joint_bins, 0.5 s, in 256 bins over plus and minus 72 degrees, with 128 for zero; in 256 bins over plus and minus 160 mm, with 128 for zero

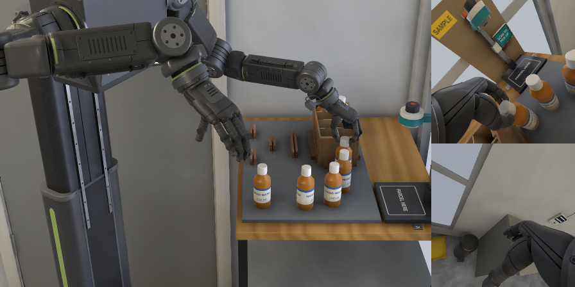R joints 118 58 -110 117 -107 68 -117, 524 -215 469, 0 0 -100, 100 0 0, 81, tips 13 -10 103, 18 89 104, 3 90 105, -11 90 102, -24 88 86. L joints -7 35 11 93 26 -54 15, 456 469 132, 2 1 -100, -94 -34 -2, 23, tips 13 -21 104, 20 -57 105, 6 -57 105, -8 -34 56, -17 -33 50. Torso joints 913. Base. Camera 1107 -1042 1044, -51 70 -49, 82 57 -3

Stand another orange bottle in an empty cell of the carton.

128 128 128 128 128 128 128 255 128 128 128 128 128 128 128 128 128 128 128 128 128 128 128 128 128 128 128 128 128 128 10 129 114 124 127 138 126 127 135 125 128 128 125 128 128 125 128 128 128 128
